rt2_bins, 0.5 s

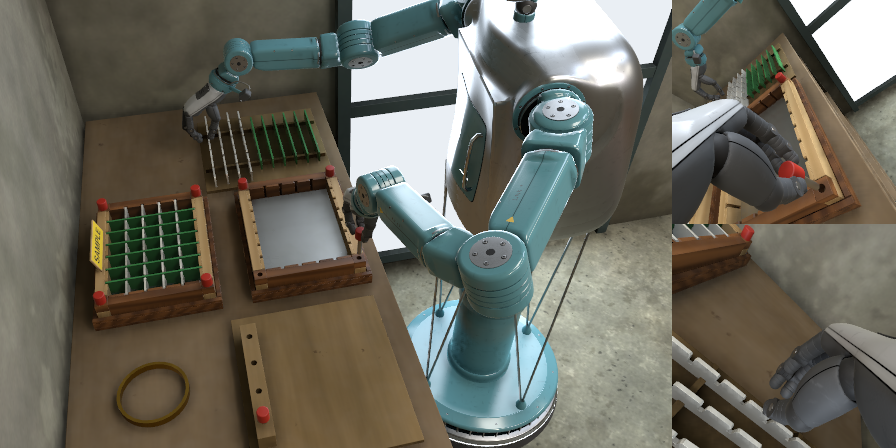R 696 -302 71, 0 0 -100, 99 13 0, 12, tips 15 33 124, 21 60 125, 4 60 125. L 365 136 132, 0 0 -100, -30 95 0, 13, tips 16 -30 124, 22 -59 126, 4 -58 125. Base. Camera 507 1091 1065, -7 -72 -69, -100 10 0

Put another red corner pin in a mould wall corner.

0 128 128 128 128 128 128 223 128 128 128 128 128 128 128 128 128 130 128 117 125 130 126 254 128 128 128 128 128 128 128 128 128 128 128 128
